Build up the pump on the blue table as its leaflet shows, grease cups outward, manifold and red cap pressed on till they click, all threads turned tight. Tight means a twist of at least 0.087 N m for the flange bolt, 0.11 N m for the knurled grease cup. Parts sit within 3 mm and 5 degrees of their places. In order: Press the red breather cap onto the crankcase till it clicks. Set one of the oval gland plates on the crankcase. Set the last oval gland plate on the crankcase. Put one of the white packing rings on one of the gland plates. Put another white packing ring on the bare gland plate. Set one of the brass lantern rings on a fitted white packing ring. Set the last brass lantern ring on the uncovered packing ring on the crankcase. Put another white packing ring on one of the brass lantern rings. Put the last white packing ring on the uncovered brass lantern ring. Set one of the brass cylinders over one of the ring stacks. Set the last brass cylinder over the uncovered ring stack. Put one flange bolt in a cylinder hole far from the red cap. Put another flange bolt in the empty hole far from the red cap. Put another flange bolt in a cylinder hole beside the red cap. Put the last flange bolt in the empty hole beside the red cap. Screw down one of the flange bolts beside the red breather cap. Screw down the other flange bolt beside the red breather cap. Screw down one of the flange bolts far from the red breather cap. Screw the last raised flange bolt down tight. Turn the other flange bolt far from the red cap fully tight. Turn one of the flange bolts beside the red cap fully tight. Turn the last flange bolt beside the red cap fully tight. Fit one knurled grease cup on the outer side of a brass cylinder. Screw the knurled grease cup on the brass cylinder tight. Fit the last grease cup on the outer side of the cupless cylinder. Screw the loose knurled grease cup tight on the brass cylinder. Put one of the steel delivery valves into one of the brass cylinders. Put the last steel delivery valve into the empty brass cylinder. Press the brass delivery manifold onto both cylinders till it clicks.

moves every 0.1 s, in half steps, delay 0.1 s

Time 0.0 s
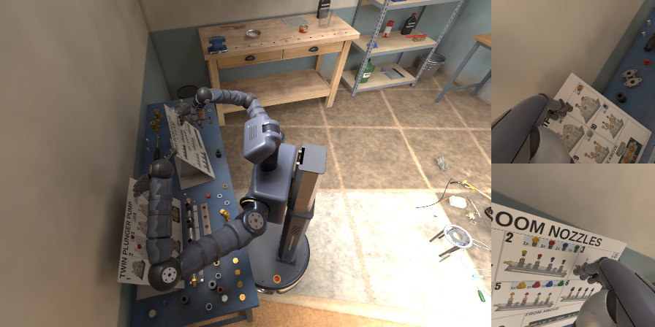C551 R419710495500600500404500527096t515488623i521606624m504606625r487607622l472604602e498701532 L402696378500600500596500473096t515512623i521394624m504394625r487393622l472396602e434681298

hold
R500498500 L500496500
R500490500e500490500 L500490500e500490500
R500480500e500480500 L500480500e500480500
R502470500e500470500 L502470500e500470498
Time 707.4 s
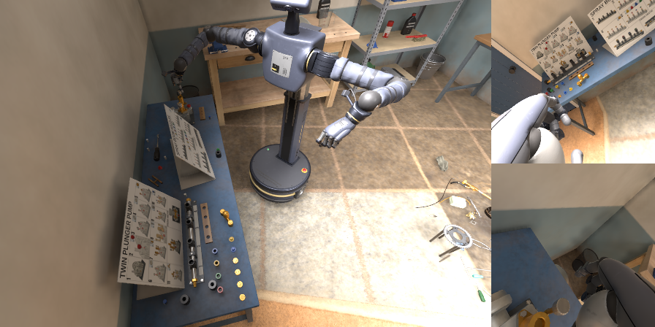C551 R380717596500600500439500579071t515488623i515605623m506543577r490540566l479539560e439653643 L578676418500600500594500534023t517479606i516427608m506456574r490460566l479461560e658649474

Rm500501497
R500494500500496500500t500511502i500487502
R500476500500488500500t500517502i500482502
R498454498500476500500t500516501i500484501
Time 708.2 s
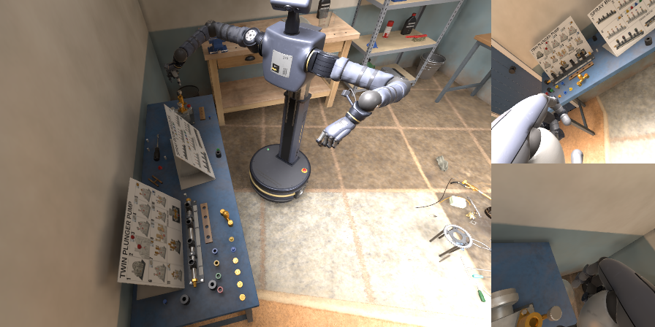C551 R378702590500600500412500548034t515512625i515579626m506544574r490540566l479539560e442648647 L578676418500600500594500534023t517479606i516427608m506456574r490460566l479461560e658649474

R501494426500426500500t500510500i500488500
R537500441500426500500t500509500i500495500
R572500463498428500500t500508500i500495500
R597498476498428500500t500503499i500494499m500500499
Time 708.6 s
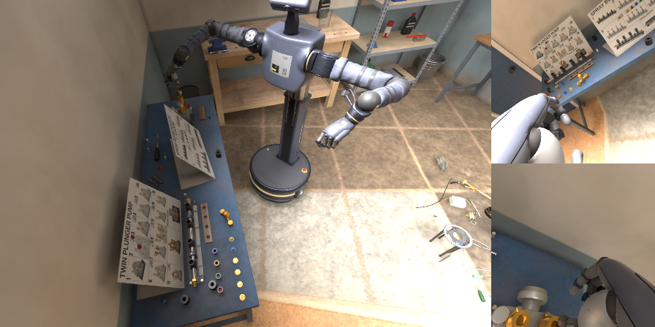C551 R383701576500600501400500496017t515524625i515569626m506544574r490540566l479539560e445644650 L577676418500600500594500534023t517479606i516427608m506456574r490460566l479461560e658649474

R613500485498428500500i500498500m500499500
R618504488500426498500t500504499i500496499m500500499e559440549
R613514493500426498500t500499500i499501500m500500501e558450541
R603522493500428498500t500502500i500497499e544456526
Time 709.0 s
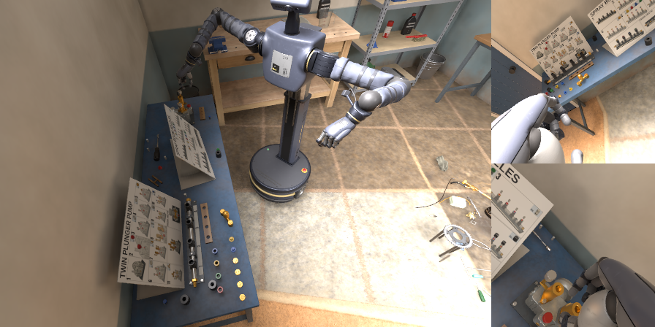C551 R407702574499600501417499445012t515527624i515565625m506543574r490540566l479539560e456632660 L578676418500600500594500534023t517479606i516427608m506456574r490460566l479461560e658650474

R589538496499428496500t501508498i501491497m500500498r500500498l500500498e527464511
R573552497499428496500t500500501i500501500m500501500r501500500l500499500e511476502
R553562497499434496500t500505499i500497499m500500499r500500499l500500499e489486488
R535568499500442498500t499496501i499506502m500500501r500500501l500500501e472494475
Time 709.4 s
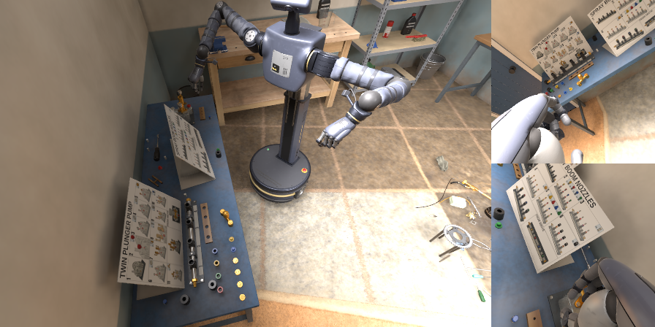C551 R423711572500600501455500411009t515529624i516562624m506544573r491540565l479539559e458627660 L578676418500600500594500534023t517479606i516427608m506456574r490460566l479461560e658650474

R520576500500446498500m500500501e464518475
R511582502500448500500e466550483
R502584502500448500500e467564486
R502584500500448500500
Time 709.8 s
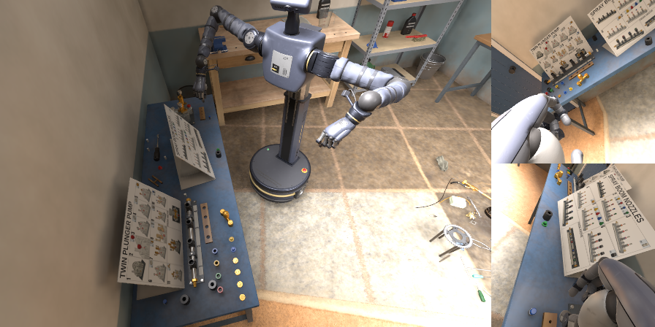C551 R425728573500600501491501400012t515527624i515566625m506544574r490540566l479539559e451635656 L578676418500600500594500534023t517479606i516427608m506456574r490460566l479461560e658650474

R502582500500450500500
R502572500498458500500
R500558500498470500500
R500544500500482500500
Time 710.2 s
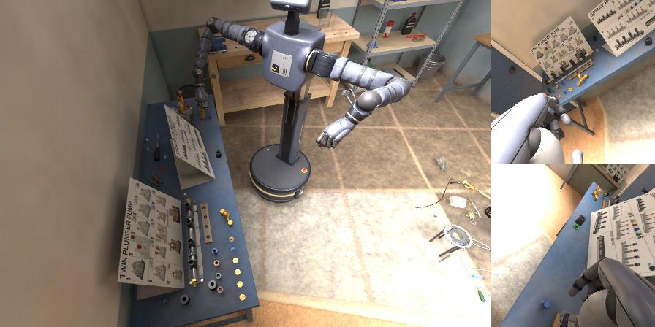C551 R425744572501600500521500402013t515527624i515566625m506544574r490540566l479539559e445646650 L578676418500600500594500534023t517479606i516427608m506456574r490460566l479461560e658649474

R500530502
R500514502500498502500
hold
hold
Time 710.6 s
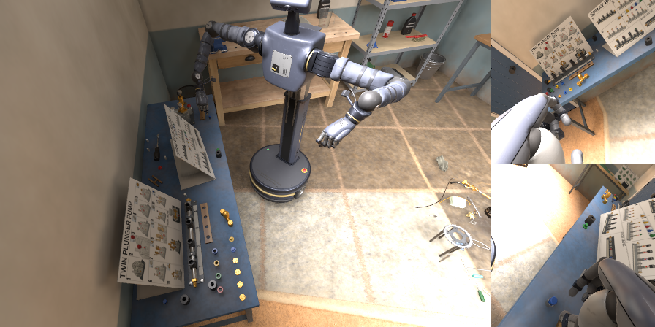C551 R425748573500600500525500403013t515527624i515566625m506544574r490540566l479539559e443649649 L578676418500600500594500534023t517479606i516427608m506456574r490460566l479461560e658649474

R509512496
R517526494
R518536496
R510538498
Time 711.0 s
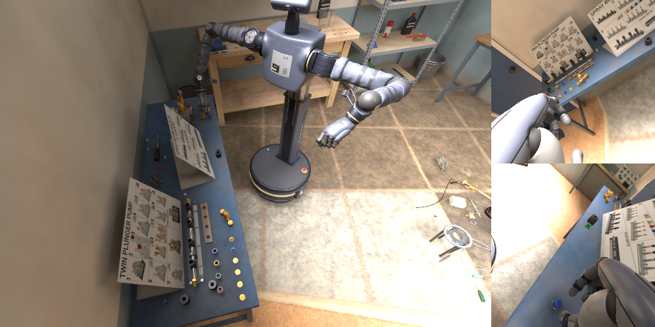C551 R428752572500600500525500403013t515527624i515566625m506544574r490540566l479539559e443651648 L578676418500600500594500534023t517479606i516427608m506456574r490460566l479461560e658649474

R504534499
R502524500
R502512500
R500504500
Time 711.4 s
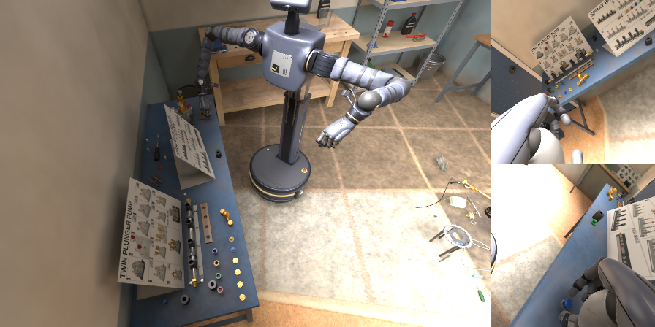C551 R429758572500600500525500403013t515527624i515566625m506544574r490540566l479539559e442654646 L578676418500600500594500534023t517479606i516427608m506456574r490460566l479461560e658649474

hold
hold
Rt500504500i500496500
Rt500505500i500495500
hold
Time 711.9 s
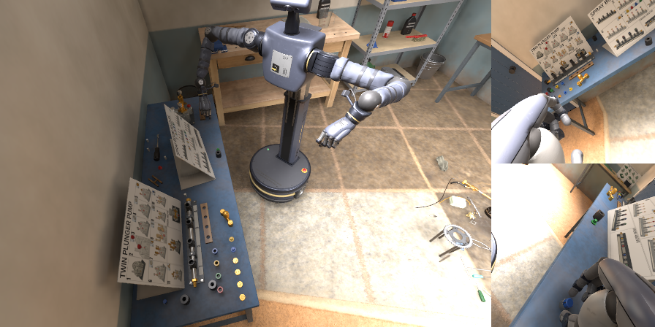C551 R428758572500600500525500403008t515530624i515563625m506544574r490540566l479539559e442654646 L578676418500600500594500534023t517479606i516427608m506456574r490460566l479461560e658649474

Rt501504500i501495500
Rt500504500i500495500
hold
Rt500501499i500498499
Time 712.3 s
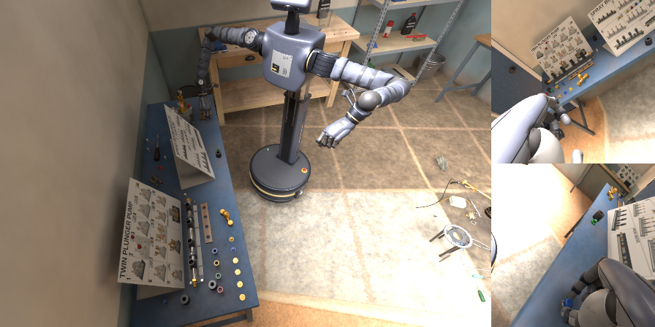C551 R428758572500600500525500403003t515533625i516559626m506544574r490540566l479539559e442654646 L578676418500600500594500534023t517479606i516427608m506456574r490460566l479461560e658649474

Rt501505499i501494498m500500499r500500499l500500499
Rt501509497i502490496m500500497r500500497l501500497
Rt501510497
Rt501510497m500500497r500500497
Rm500500497r500500497l500500498
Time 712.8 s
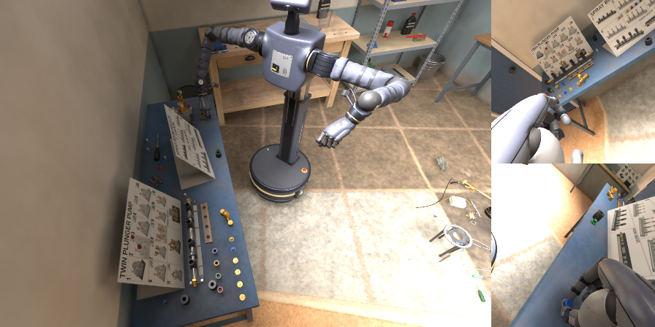C551 R428758572500600500525500403002t515534624i516557625m506544572r490540563l479539557e442654646 L578676418500600500594500534023t517479606i516427608m506456574r490460566l479461560e658649474

Ri501491497m500500497l500500498
Rm500500497r500500497l500500498
Rm500500497r500500497l501501498
R500496500
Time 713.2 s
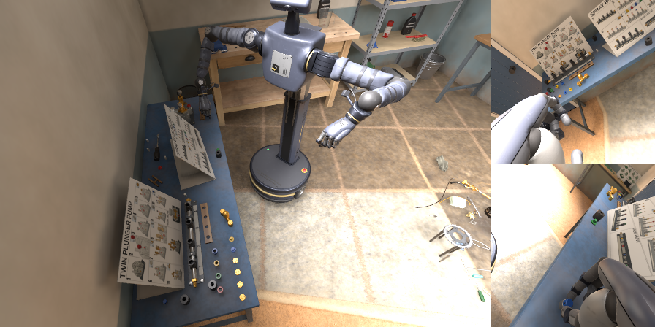C551 R428758572500600500525500403002t515534624i516558625m507544568r490540560l479539554e442654646 L578676418500600500594500534023t517479606i516427608m506456574r490460566l479461560e658649474

R500482500m500500497r500501497l500501498
R500466500
R500464500m500500497l500501498
R500470502
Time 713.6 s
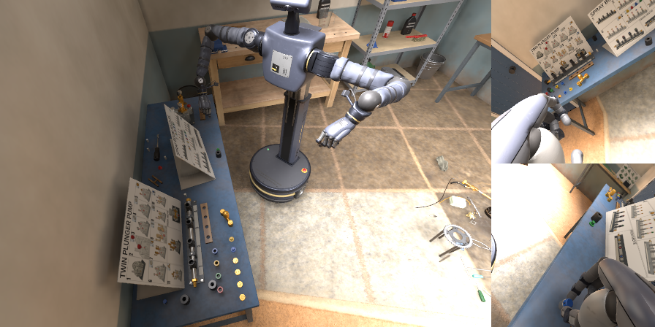C551 R428753572500600500525500403002t515534624i516558625m507544565r490541557l479540552e443651648 L578676418500600500594500534023t517479606i516427608m506456574r490460566l479461560e658649474

R500484500m500501498r499501499l500501499
hold
hold
R500500500r500502499
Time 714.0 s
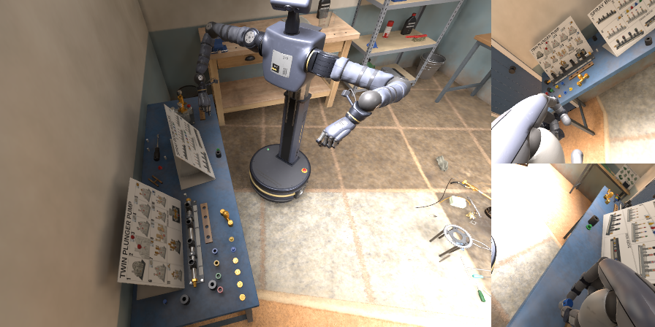C551 R428750572500600500525500403003t515534624i516558625m507545563r490542556l478542551e443650648 L578676418500600500594500534023t517479606i516427608m506456574r490460566l479461560e658649474

R500496500
R500478500
R496456501500502500500
R471434510500516500500
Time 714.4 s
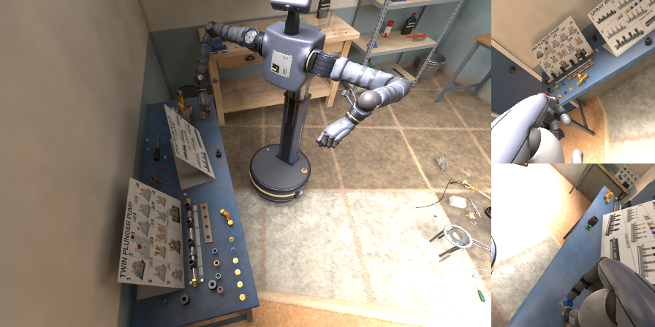C551 R428747572500600500524500403003t515534624i516558625m507545563r490543555l478542551e444647650 L578676418500600500594500534023t517479606i516427608m506456574r490460566l479461560e658649474

R441422520500530500500
R414424528500544500500
R399430533498552502500
R393438534498554502500
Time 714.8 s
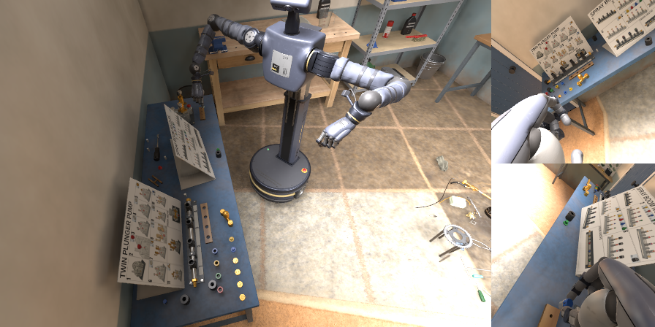C551 R415732576499600500500500400003t515534624i516558625m507545563r490543555l478542551e449638655 L578676418500600500594500534023t517479606i516427608m506456574r490460566l479461560e658649474

R395444534500554502500
R404450530500550502500
R416458528500544502500
R429468523500536502500
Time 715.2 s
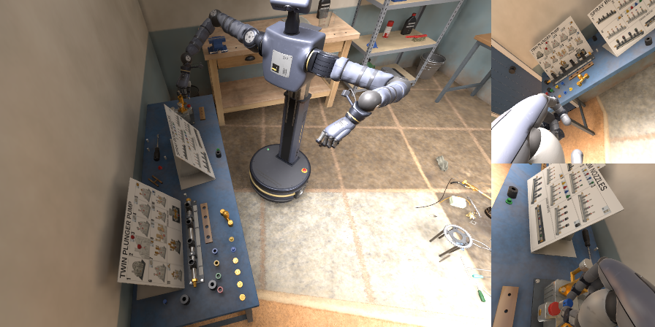C551 R393720583498600500463499407003t515534624i516558625m507545563r490543555l478542551e450635655 L578676418500600500594500534023t517479606i516427608m506456574r490460566l479461560e658649474

R442478518500528502500e498506498
R464496512500518502500e495510497
R483510506500510502500e495508497
hold
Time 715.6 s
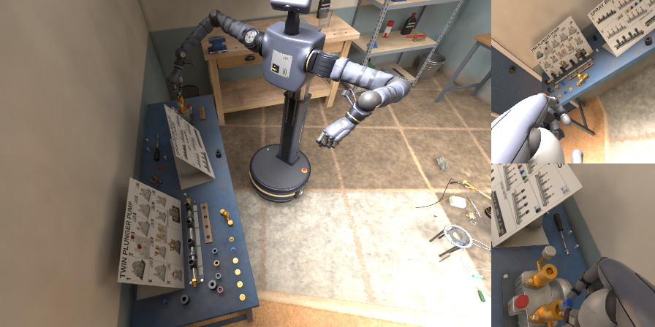C551 R383717586498600501447499416003t515534624i516558625m507545563r490543555l478542551e449637655 L578676418500600500594500534023t517479606i516427608m506456574r490460566l479461560e658649474

R500504500
hold
hold
hold
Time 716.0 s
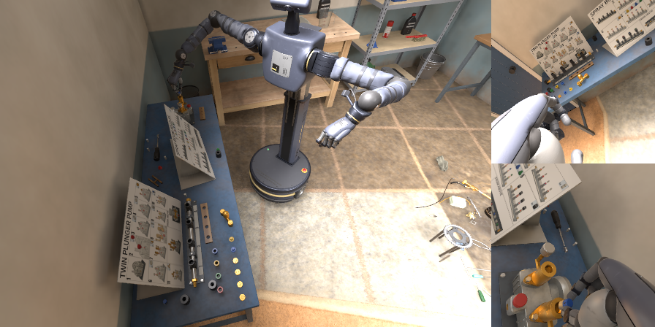C551 R382718587497600501446499416003t515534624i516558625m507545563r490543555l478542551e449637655 L578676418500600500594500534023t517479606i516427608m506456574r490460566l479461560e658649474

R500504502
R500508502
R500510502502500502500
R500510502
